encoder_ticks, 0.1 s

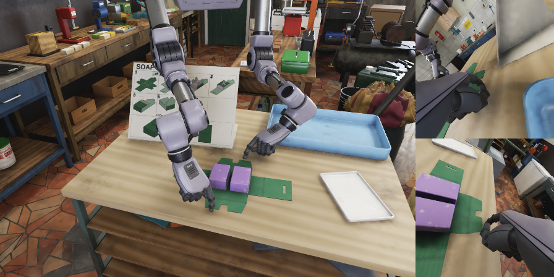R joints 36 -5 44 8 -62 -33, 601 -189 886, -22 -14 -97, 81 53 -26, 0, tips 33 78 95, 26 110 121, 5 40 64, -11 37 59, -27 36 55. L joints 9 -5 80 40 -83 -90, 434 96 859, 7 -14 -99, -5 99 -14, 0, tips 33 -79 95, 26 -110 121, 5 -40 64, -11 -38 59, -27 -36 55. Torso joints 631. Base. Camera 1217 -286 1467, -83 19 -53, 23 97 -1
2459,1989,2554,2141,1342,1667,0,33,78,95,26,110,121,5,40,64,-11,37,59,-27,36,55,2148,1987,2957,2500,1098,1020,0,33,-79,95,26,-110,121,5,-40,64,-11,-38,59,-27,-36,55,631,0,0,2048

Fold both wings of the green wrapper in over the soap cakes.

2443,1983,2570,2128,1341,1672,0,33,78,95,26,110,121,5,40,64,-11,37,59,-27,36,55,2158,1984,2938,2498,1107,1015,0,34,-79,95,27,-110,121,5,-40,64,-11,-38,59,-27,-36,55,631,0,0,2048
